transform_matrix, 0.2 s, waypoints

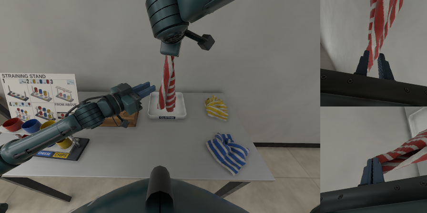R 550 -53 471, 90 -19 -39, -37 15 -92, 2. L 479 38 332, 67 -74 0, 74 67 0, 21. Base. Head 0 43. Camera 112 0 578, 73 0 -68, 0 -100 0
right matrix: -0.239 -0.365 0.900 0.550 -0.969 0.154 -0.194 -0.053 -0.068 -0.918 -0.390 0.471; gripper: 0.002
left matrix: 0.001 0.742 0.671 0.479 -0.003 0.671 -0.742 0.038 -1.000 -0.001 0.003 0.332; gripper: 0.021
base: 0.000 0.000 0.000
head: -0.001 0.750

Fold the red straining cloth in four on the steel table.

right matrix: -0.292 -0.396 0.871 0.547 -0.954 0.190 -0.234 -0.054 -0.073 -0.899 -0.433 0.470; gripper: 0.004
left matrix: 0.001 0.748 0.664 0.478 -0.003 0.664 -0.748 0.040 -1.000 -0.001 0.003 0.333
